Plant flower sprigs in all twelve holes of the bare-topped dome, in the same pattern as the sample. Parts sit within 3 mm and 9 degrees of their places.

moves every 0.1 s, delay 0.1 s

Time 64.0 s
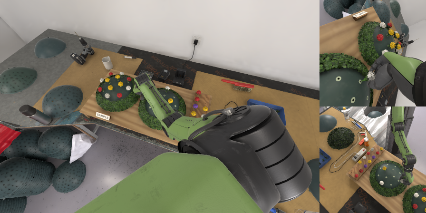C560 R477680376543587524413533536024t515527625i524566626m506566625r490540564e517624297 E467560

R502501500499506502500
R502502501
R502502500
R501502501
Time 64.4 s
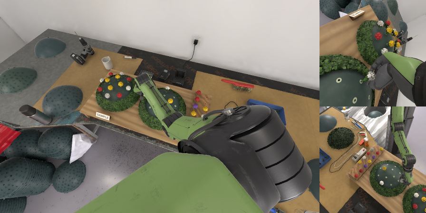C560 R478680376542588521414531541024t515527625i524566626m506566625r490540564e517624297 E467560

R501503501
R501503500
R502503499
R502502499500501500500
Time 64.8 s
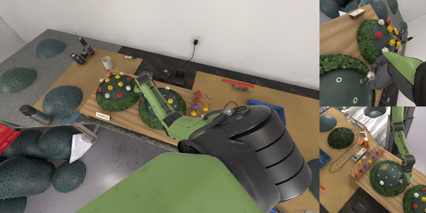C560 R478681376542588521414531541024t515527625i524566626m506566625r490540564e517624297 E467560

hold
hold
hold
R501503499
R503506498
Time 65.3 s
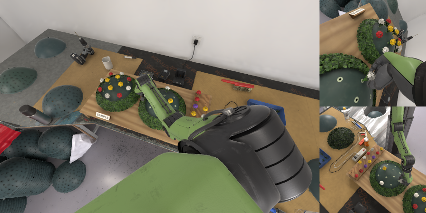C560 R479682376543588521415531542024t515527625i524566626m506566625r490540564e518625297 E467560

R504507498
R504506499
Rt500501500
R500501500t500499500i500501500m500501500
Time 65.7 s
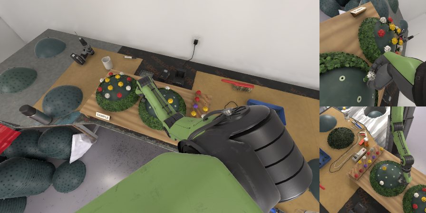C560 R480684376543588521415531542024t515527625i524566626m506566625r490540564e518625297 E467560

Rt500497500i500503500m500503500
Rt500496500i500504500m500504500
Rt500494500i500505500m500506500
Rt500493500i500507500m500506500r500500501
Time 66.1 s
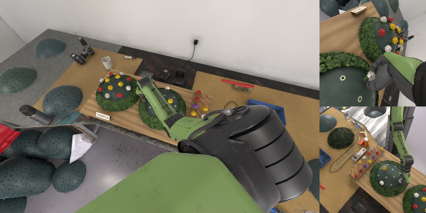C560 R480685376543588521415532542028t515525625i524569626m506569625r490540564e519625297 E467560

Rm500505500
Ri500503500r500500502
hold
R498497500
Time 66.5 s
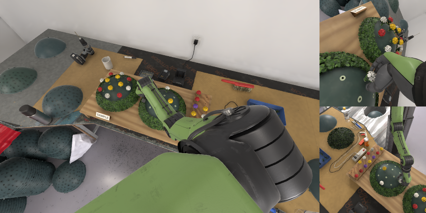C560 R480685376543588521415532542041t515519625i524575626m506575625r490540565e518625297 E467560

R495491501
R497482503501501501500
R504474505504505503500
R519474505507509505500
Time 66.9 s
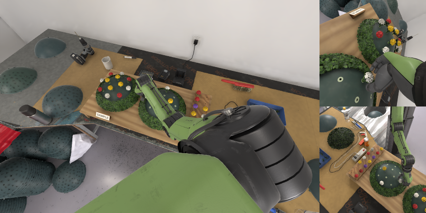C560 R479681376542588521415531542042t515518625i524575626m506575625r490540566e518625297 E467560

R538482503510511505500
R551492501511512504500
R556498500511511503500
R556502500510511503500
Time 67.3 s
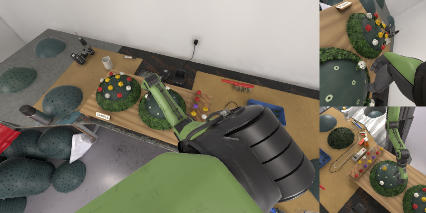C560 R490673378540588526420520556042t515518625i524575626m506575625r490540566e532629291 E467560

R555504500510510504500
R555505500510509505500
R556506499510507505500
R556508499509506506500
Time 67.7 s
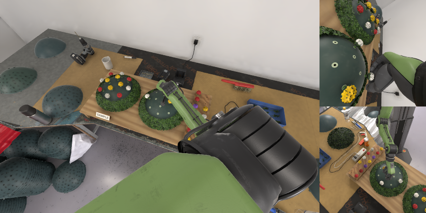C560 R515674378539586534430504571042t515518625i524575626m506575625r490540566e555629284 E467560

R555509499507505508500
R554509499506504508500
R555510500504504508500
R554512500502504508500
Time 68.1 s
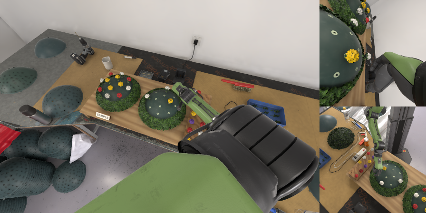C560 R538678377533585541436488576042t515518625i524575626m506575625r490540566e577621280 E467560

R553513500500504508500
R549514500500504508500
R541515500499505507500
R530515500499505505500
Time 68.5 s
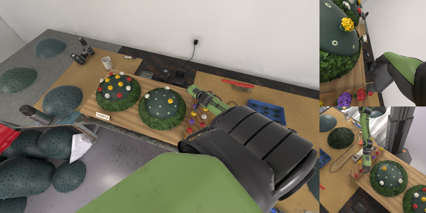C560 R560683377524588540442480579042t515518625i524575626m506575625r490540566e590611280 E467560

R517514501500504504500
R507511501500502503500
hold
hold
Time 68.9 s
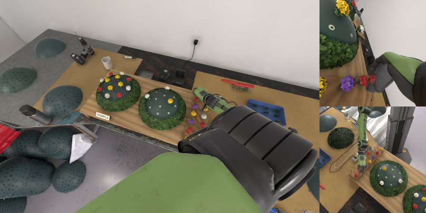C560 R569689377521590538448477582042t515518625i524575626m506575625r490540566e590611281 E467560

hold
R500505500500501500500
R500511500
R499515500500501500500
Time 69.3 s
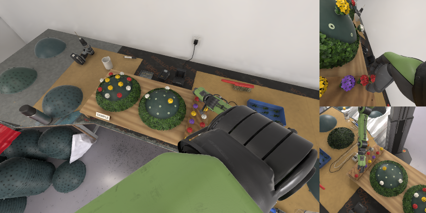C560 R569690377520590538448477582042t515518625i524575626m506575625r490540566e589611281 E467560

R499516500t500507500i500495500m500496500
R499513500500501500500t500514500i500487500m500488500
R499508500i500487500m500488500
R500504500t500507500i500493500m500494500
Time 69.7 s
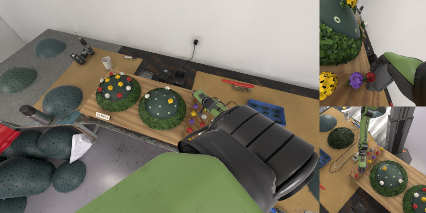C560 R569696377521590538449477583032t515524625i524570626m506571626r490540566e584616281 E467560

Rt501503499i500498499m500499499
Rr500500499
Rr500500498
hold
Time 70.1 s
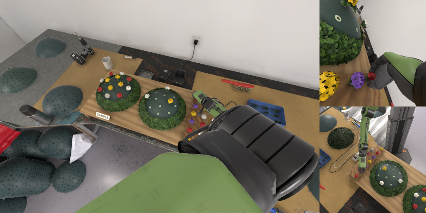C560 R569697377521590538450476583023t514528625i524565626m506567625r490540566e583616282 E467560

hold
R500495500
R500488500
R497478501500499499500
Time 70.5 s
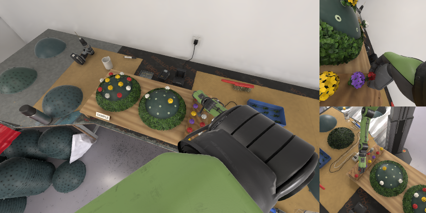C560 R569697377521590538450477583023t514528625i524565625m506567625r490540564e584616281 E467560

R493471502499499497500
R481467505500500496500
R470466508500500496500
R461469510500501495500
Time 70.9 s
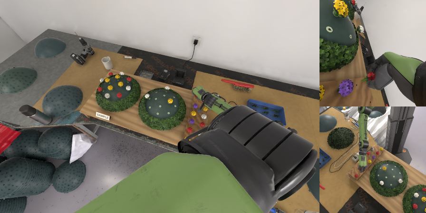C560 R565686378524590537448479583023t515528625i524565625m506567625r490540564e590611281 E467560

R456472512500502494500
R453476513499503494500
R453479514496503494500
R451483516493503494500
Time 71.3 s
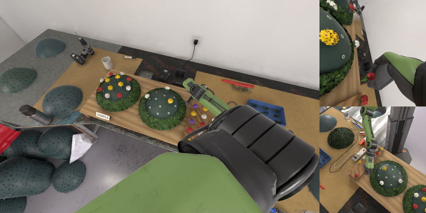C560 R551675382531588537449483584023t515528625i524565625m506567625r490540564e583615285 E467560

R451485517491502494500
R450487518489501496500
R450489518487500497500
R450491517486499498500
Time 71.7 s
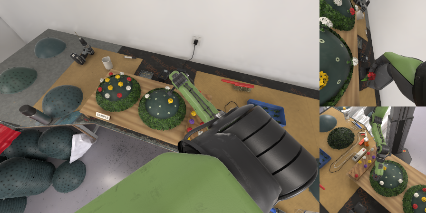C560 R531667389540588526451496587023t515528625i524565625m506567625r490540564e559624295 E467560

R449494516486497500500
R449500514487497501500
R450506512487496502500
R457515506487496501500
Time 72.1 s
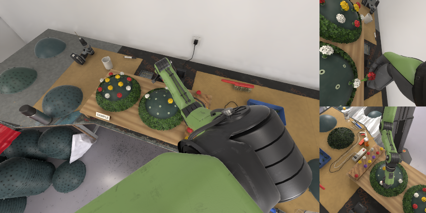C560 R507665396540591507448516584023t515528625i524565625m506567625r490540564e534620309 E467560

R466523500488497501500
R480527495491498500500
R491525492494499500500
R499520492497499500500
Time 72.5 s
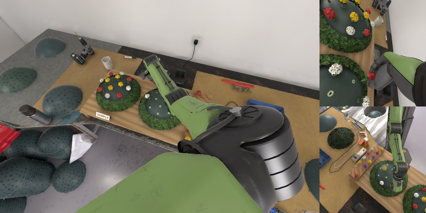C560 R493673396540591493445530578023t515528625i524565625m506567625r490540564e519610317 E467560

R501513494499499500500
R501507496
hold
hold
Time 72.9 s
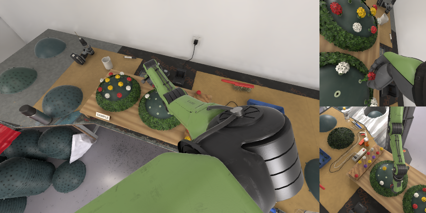C560 R492679394540591491444533576023t515528625i524565625m506567625r490540564e517610317 E467560

hold
R501501499
R502502498
R502502499501499500500
R501502499
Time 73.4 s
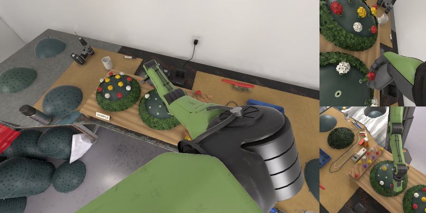C560 R492680393540591491444533576023t515528625i524565625m506567625r490540564e518611317 E467560

R501502499
R500503499
R500503499
R500503498
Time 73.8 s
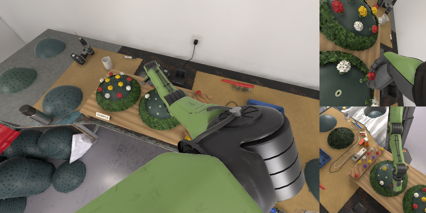C560 R493681393540591492443532576023t515528625i524565625m506567625r490540564e518612316 E467560

hold
hold
hold
R501503499
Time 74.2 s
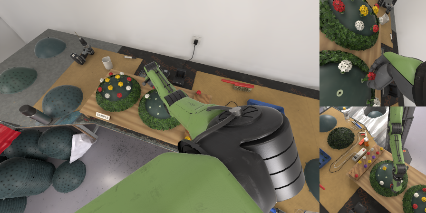C560 R493682393540591492443532576023t515528625i524565625m506567625r490540564e518612316 E467560

R502506497
R502507496
R502506496t500502499
Rt500501500i500499500
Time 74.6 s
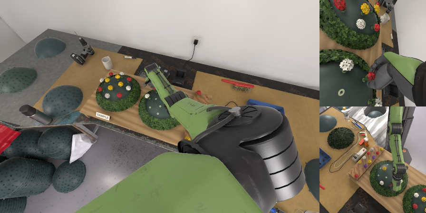C560 R493684392540591492443532576023t515528625i524565625m506567625r490540564e519613315 E467560

R500501499t500499500i500501500m500501500
Rt500498500i500503500m500503500
Rt500496500i500504500m500504500
Rt500495500i500505500m500505500
